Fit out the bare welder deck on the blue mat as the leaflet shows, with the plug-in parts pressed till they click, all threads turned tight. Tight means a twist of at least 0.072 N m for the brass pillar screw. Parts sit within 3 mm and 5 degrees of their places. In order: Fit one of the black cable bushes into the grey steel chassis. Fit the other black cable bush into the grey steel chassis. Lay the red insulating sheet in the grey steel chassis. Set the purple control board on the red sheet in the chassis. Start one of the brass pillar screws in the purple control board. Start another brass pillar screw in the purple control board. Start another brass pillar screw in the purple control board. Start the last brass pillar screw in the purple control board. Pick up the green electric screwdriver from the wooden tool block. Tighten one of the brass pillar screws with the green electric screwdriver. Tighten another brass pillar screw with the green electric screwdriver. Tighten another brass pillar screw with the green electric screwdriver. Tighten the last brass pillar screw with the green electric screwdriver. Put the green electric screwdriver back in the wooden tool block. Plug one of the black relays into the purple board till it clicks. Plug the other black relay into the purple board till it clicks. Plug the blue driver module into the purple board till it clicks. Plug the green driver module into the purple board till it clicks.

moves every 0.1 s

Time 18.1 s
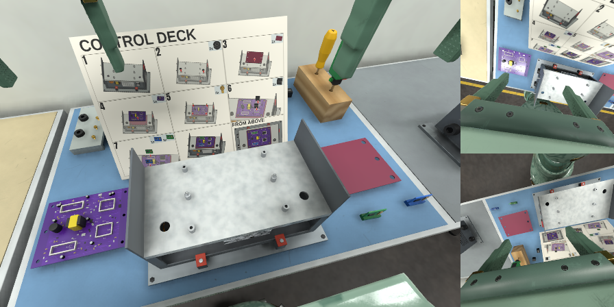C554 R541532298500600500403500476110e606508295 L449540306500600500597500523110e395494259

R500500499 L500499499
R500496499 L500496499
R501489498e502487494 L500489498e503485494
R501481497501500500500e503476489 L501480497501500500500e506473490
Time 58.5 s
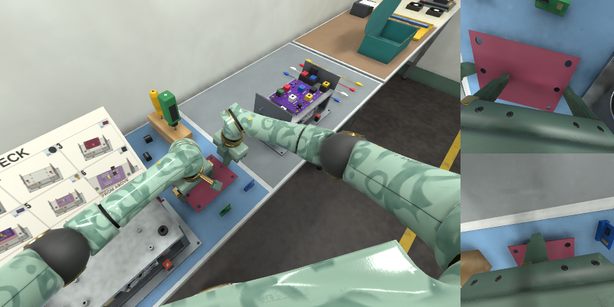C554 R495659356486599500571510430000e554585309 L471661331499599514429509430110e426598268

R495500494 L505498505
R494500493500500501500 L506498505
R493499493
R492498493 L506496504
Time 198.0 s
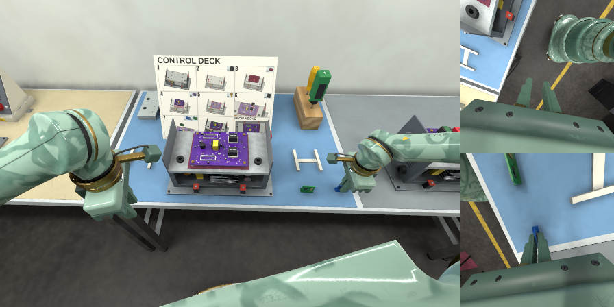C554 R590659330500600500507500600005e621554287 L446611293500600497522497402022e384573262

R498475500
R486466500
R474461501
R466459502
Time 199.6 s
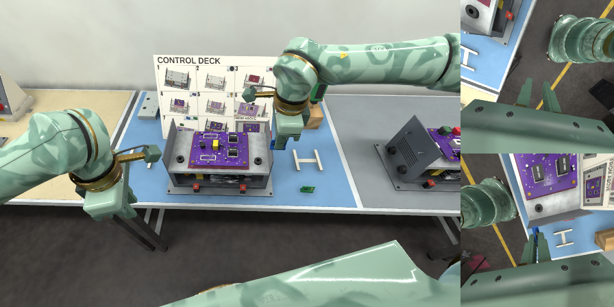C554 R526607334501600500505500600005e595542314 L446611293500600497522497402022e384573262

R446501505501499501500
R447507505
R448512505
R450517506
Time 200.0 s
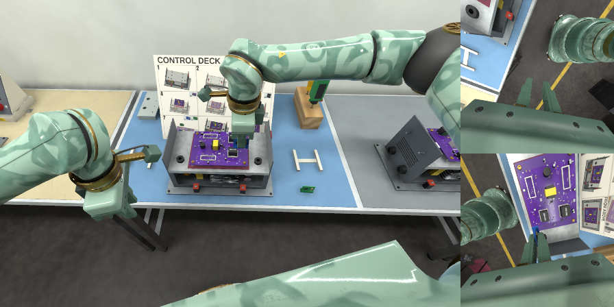C554 R503610337501600500504500600005e573544322 L446611293500600497522497402022e384573262

R453520505
R460520504
R469519504
R482517503
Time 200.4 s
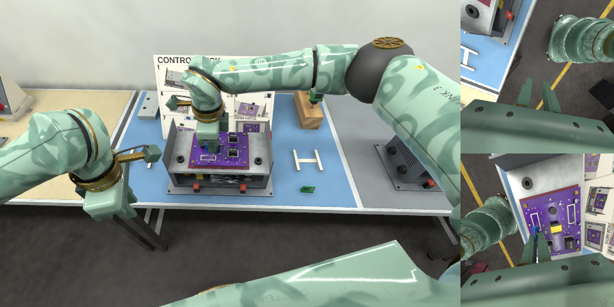C554 R485618339500600500504500600005e555550323 L446611293500600497522497402022e385573262

R494515501500499500500
R500509500
hold
hold
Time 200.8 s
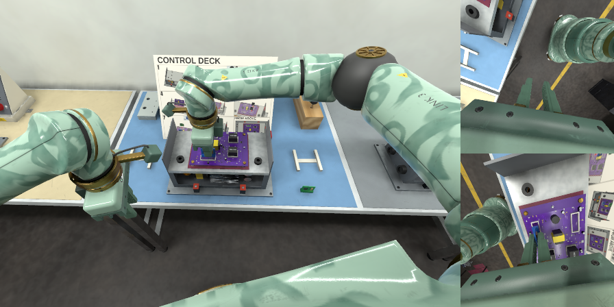C554 R483622339500600500503500600005e552553323 L446611293500600497522497402022e384573262

hold
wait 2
R499502500499500499500
R498504500499500498500
R498504500
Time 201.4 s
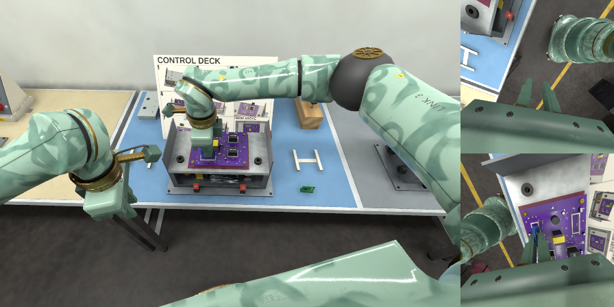C554 R483623339502600499503501600005e550553323 L446611293500600497522497402022e384573262

R499503500
R501503500
R501503499
R500504499
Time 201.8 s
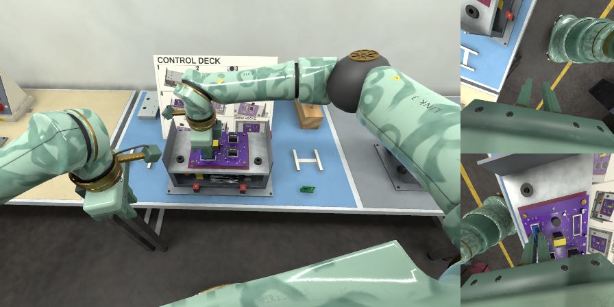C554 R483624339502600499503501600005e550554322 L446611293500600497522497402022e384573262

R500504500
R501503500499500500500
hold
hold
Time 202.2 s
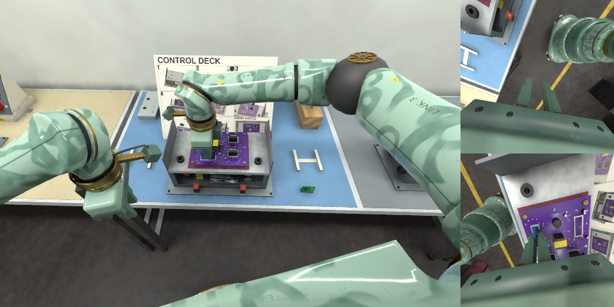C554 R483625339502600498503502600005e550554322 L446611293500600497522497402022e384573262

R501504499
R501507499
R501510499
R501512500
hold
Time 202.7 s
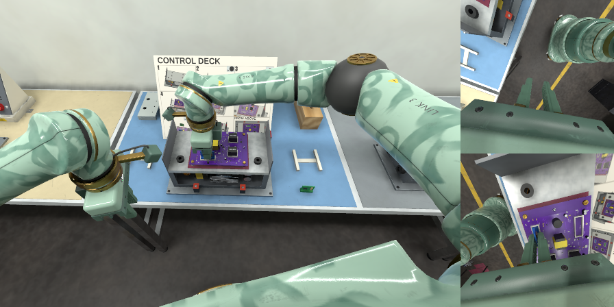C554 R482626340501600499503501600005e549555323 L446611293500600497522498402022e384574263

hold
R501507500
R501503500
R501502500
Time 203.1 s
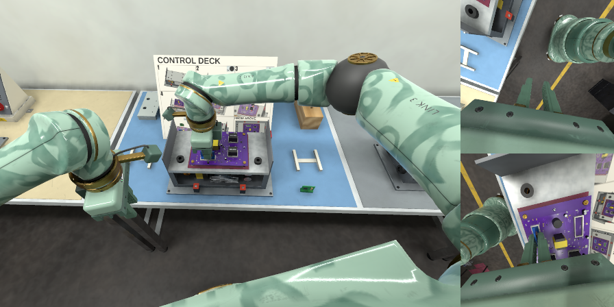C554 R482626340501600499503501600005e550555323 L446611293500600497522497402022e384573262

hold
hold
R500500500500500500500
hold
hold
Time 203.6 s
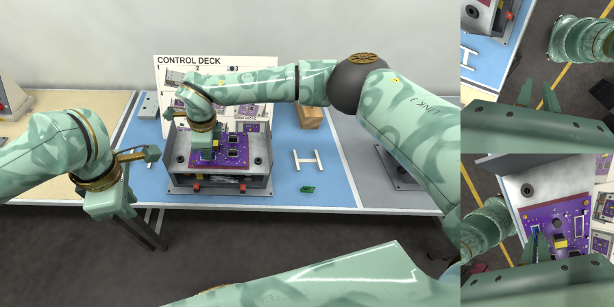C554 R483626339501600499503501600005e550555322 L446611293500600497522497402022e384573262

hold
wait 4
R500500500500500500517
hold
hold
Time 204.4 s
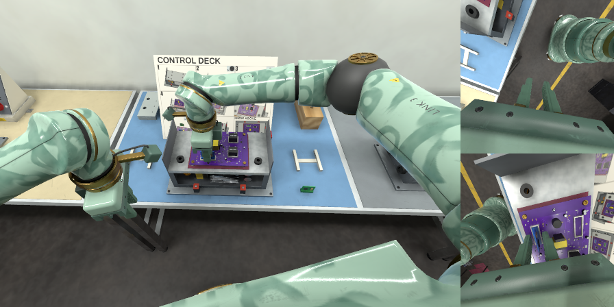C554 R483626339501600499503501600022e550555322 L446611293500600497522497402022e384573262

R500499499
R500497499
R501488499500500499500
R505479499
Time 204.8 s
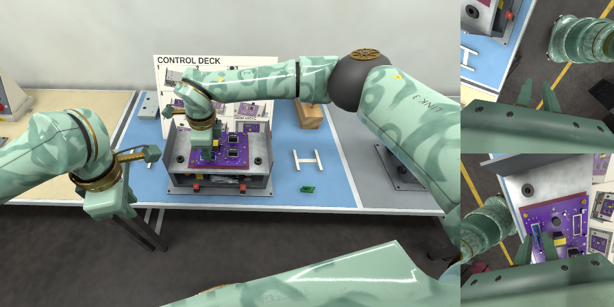C554 R483622339502600498503501600022e550553323 L446611293500600497522497402022e384573262

R519475498
R534476496
R545478495500501500500
R549482493
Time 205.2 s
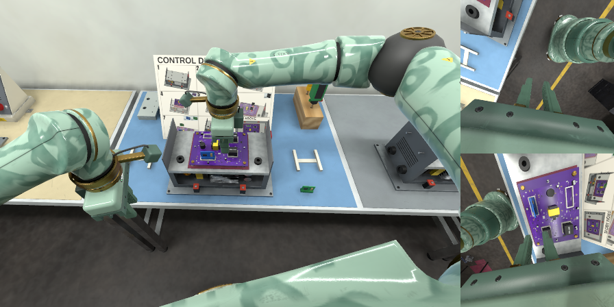C554 R498612337502600499504501600022e564546323 L446611293500600497522497402022e384573262

R551486493500501500500
R552490493
R553496492
R554502492500501499500
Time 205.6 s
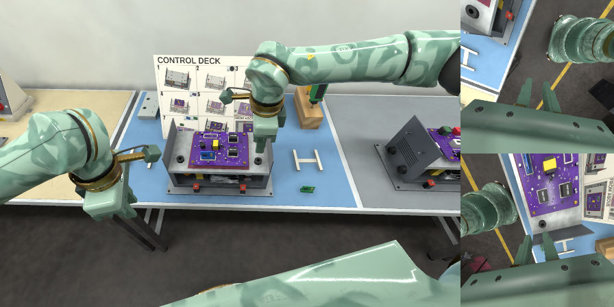C554 R520609334501600500505500600022e586542318 L446611293500600497522497402022e384573262

R553511492
R550518493
R546526493499501500500
R542533494500501500500
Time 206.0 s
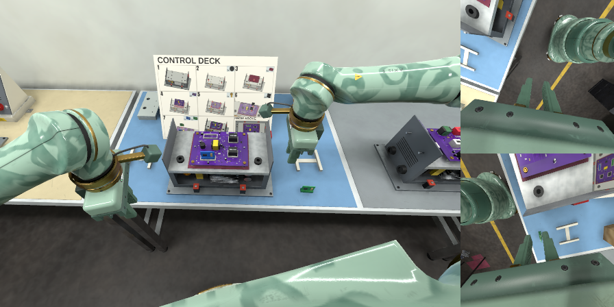C554 R541619331501600499507501600022e604544308 L446611293500600497522497402022e384573262

R538538494
R534539495500501499500
R531540496
R529539496501501500500
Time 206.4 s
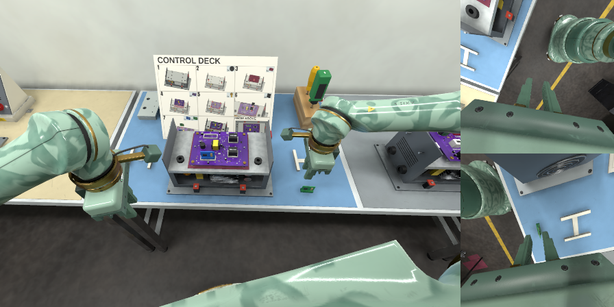C554 R555636329501600499508501600022e612550300 L446611293500600497522497402022e384573262

R525534497
R519528497
R511522498
R504515500500500500500
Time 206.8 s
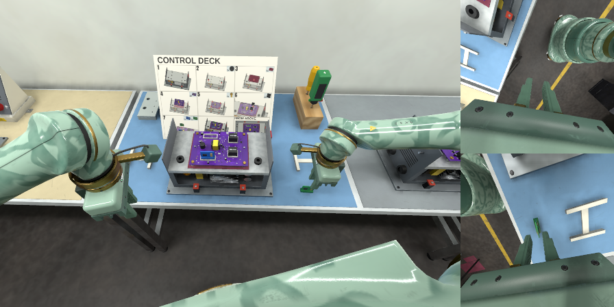C554 R562648328501600500508500600022e614555296 L446611293500600497522497402022e384573262

R501507500
hold
R500500499
hold
hold
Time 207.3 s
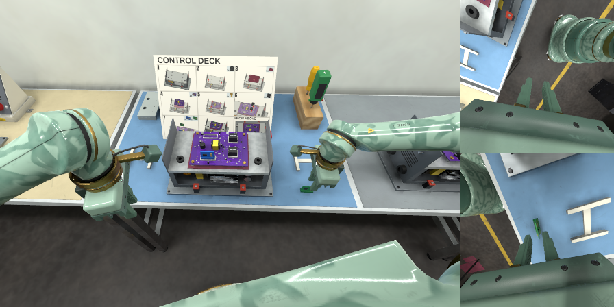C554 R562649329501600500508500600022e614555297 L446611293500600497522497402022e384573262

R499499500500500500504
hold
hold
R499507500
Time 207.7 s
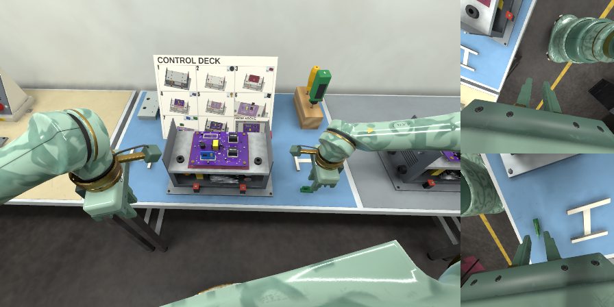C554 R562649329501600500508500600026e614555297 L446611293500600497522497402022e384573262

R497519500500500501500
R498523500
R499520500
R500513499
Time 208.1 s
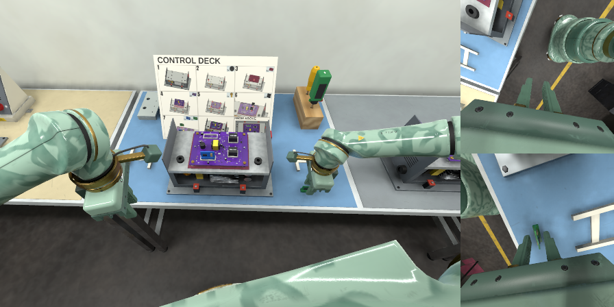C554 R561658329500600500509500600026e611560298 L446611293500600497522497402022e384573262

R500505499
hold
hold
R500500500500500500474
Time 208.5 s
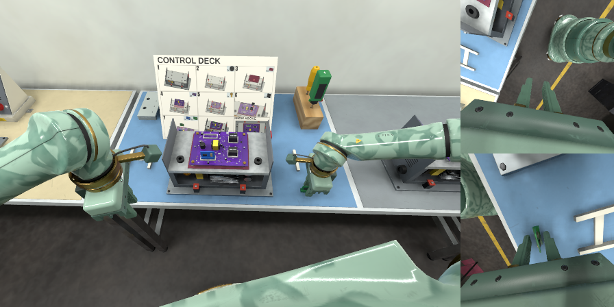C554 R561659329500600500509500600026e610561298 L446611293500600497522497402022e384573262

hold
hold
hold
R500497499
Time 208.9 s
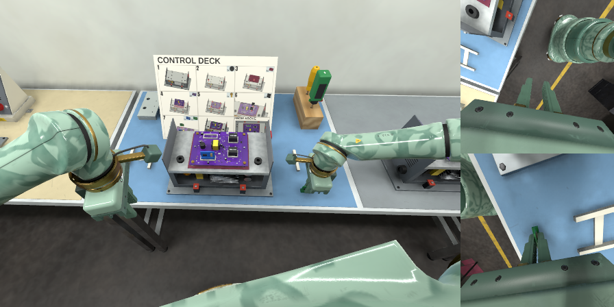C554 R561659329500600500509500600005e610561298 L446611293500600497522497402022e384573262

R500486500
R499473501
R495461504
R491454507
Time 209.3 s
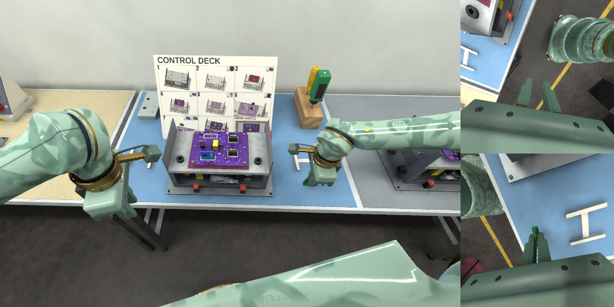C554 R560646330500600500508500600005e613556297 L446611293500600497522497402022e384573262

R486450510
R482450510
R477452510
R472454511500499500500
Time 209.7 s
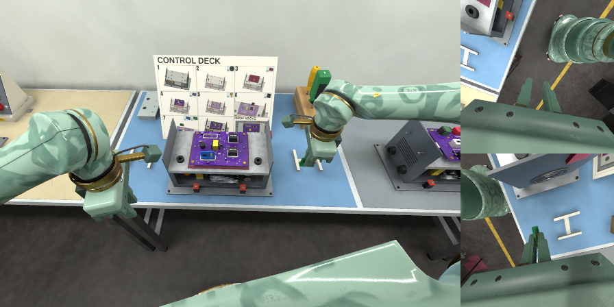C554 R552625334500600500508500600005e612548300 L446611293500600497522497402022e384573262

R467458511e481483520
R462462511500499500500
R458468512
R454474513
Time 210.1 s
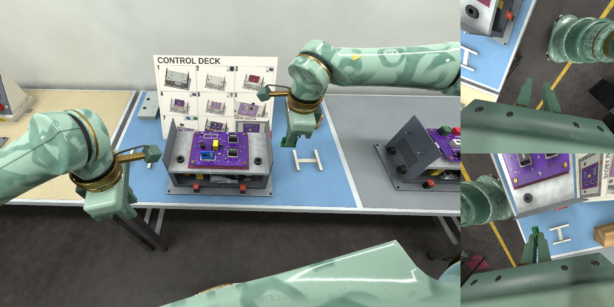C554 R535609339500600500507500600005e602542310 L446611293500600497522497402022e384574262

R451482514500499500500
R450490515
R449497516501499501500
R449503517501499501500
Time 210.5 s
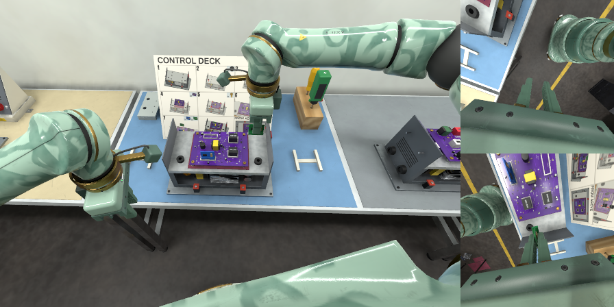C554 R513606346501600499505501600005e582541320 L446611293500600497522497402022e385573262

R451510518
R453515519
R456520520501499501500
R460522520
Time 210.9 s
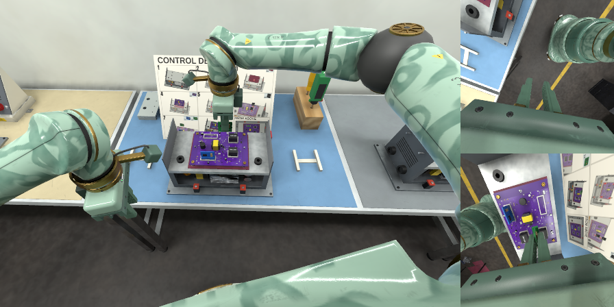C554 R493613355500600499504501600005e560545324 L446611293500600497522497402022e385573262

R467522518501499500500
R474520515
R486518509
R496515504
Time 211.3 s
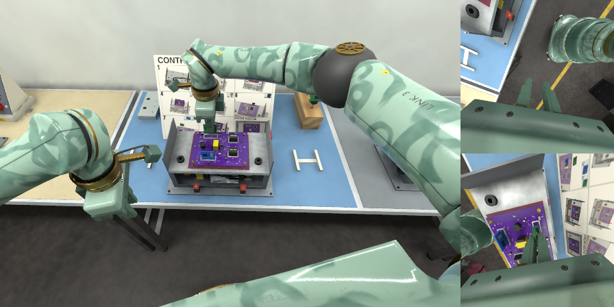C554 R483621360500600499503501600005e543551322 L446611293500600497522497402022e385573262

R501509501
hold
hold
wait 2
R501500500
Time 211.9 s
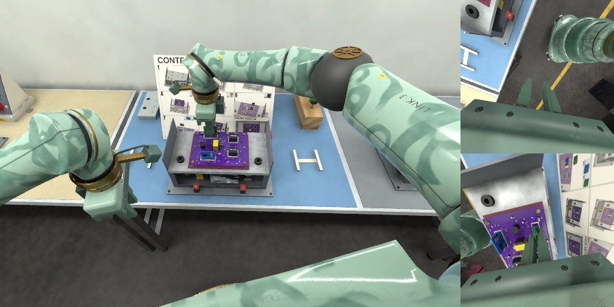C554 R483622360500600500503500600005e543552322 L446611293500600497522497402022e385574262

R500503500
R499505500
R499505500501501499500
R500504500
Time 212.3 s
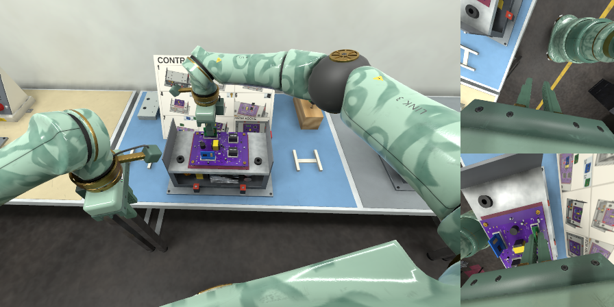C554 R483624361501600500504500600005e542553321 L446611293500600497522497402022e385574262

R500503499500500500500
R500503499
hold
hold
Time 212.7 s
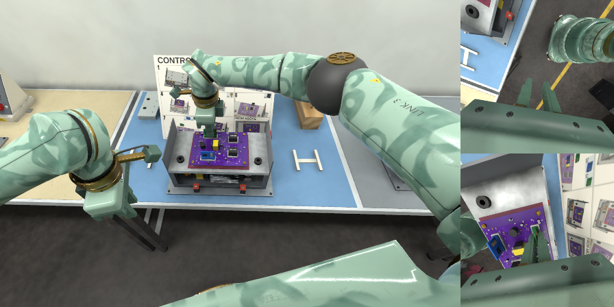C554 R483625361501600500504500600005e541554321 L446611293500600497522497402022e385574262

R500500500
hold
hold
R500503500
R501506499
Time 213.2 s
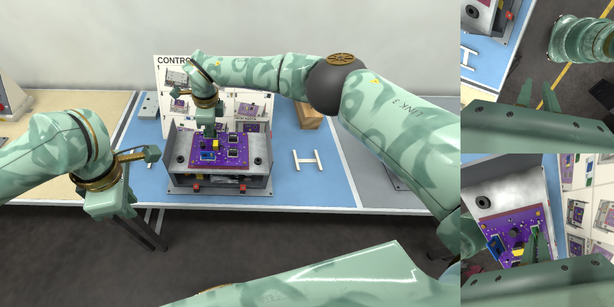C554 R483626361501600500504500600005e541554321 L446611293500600497522497402022e384574262

R501509499
R501511499
R501511500
R501510500
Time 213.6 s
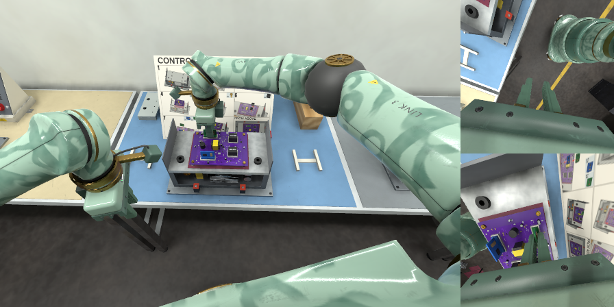C554 R483626361500600501504499600005e541554322 L446611293500600497522498402022e384574263

R501506500
R501502500
R501501500
hold
hold
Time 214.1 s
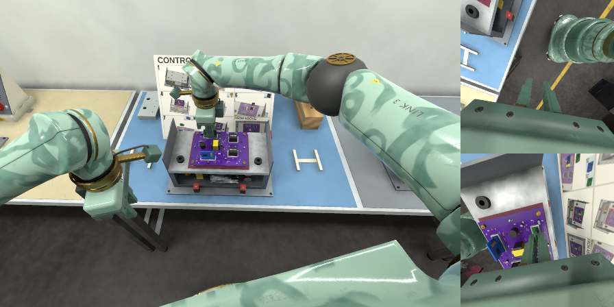C554 R483626361500600500504500600005e541554321 L446611293500600497522497402022e385574262

R501501500500500499517
hold
hold
hold
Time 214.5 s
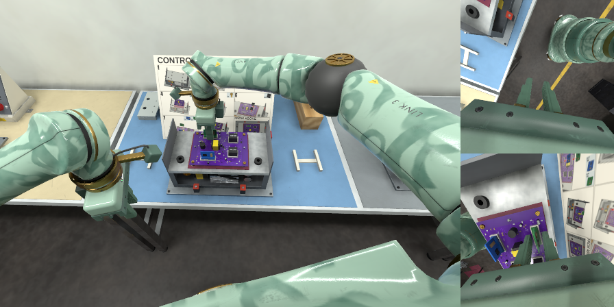C554 R483626361501600500504500600022e541554321 L446611293500600497522497402022e384573262

R500493499
R500481500
R500468496
R500459490
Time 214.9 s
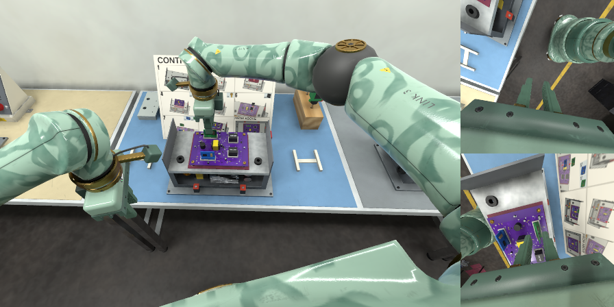C554 R483616359501600500504500600022e543550322 L446611293500600497522497402022e385574262

R502457485500500501500
R503461481
R503469482
R501477487
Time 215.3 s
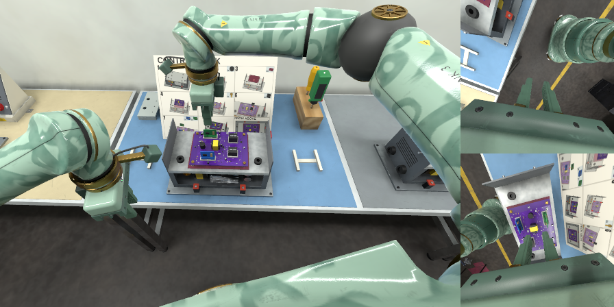C554 R484601352500600501504499600022e550540324 L446611293500600497522497402022e384574262

R500485491
R500493496
hold
hold
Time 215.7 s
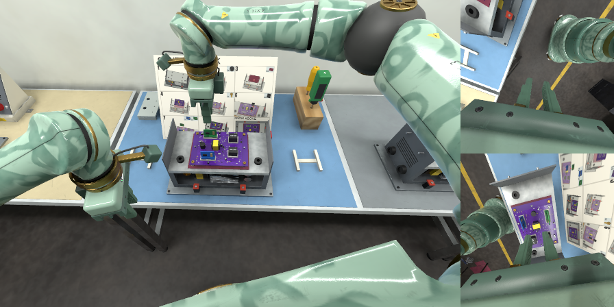C554 R484599351500600500504500600022e551537324 L446611293500600497522497402022e384574262

R500500499
hold
hold
hold
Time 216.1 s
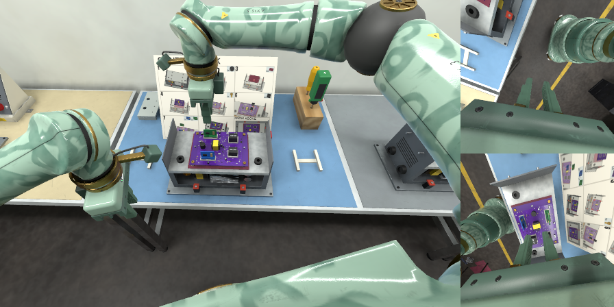C554 R484599351501600500504500600022e551537324 L446611293500600497522497402022e384574262

hold
hold
hold
hold
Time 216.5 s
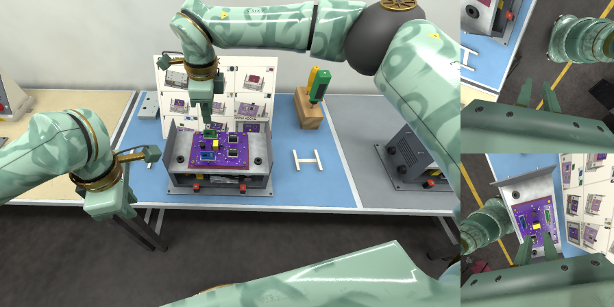C554 R484599351501600500504500600022e551537324 L446611293500600497522497402022e384574262

done
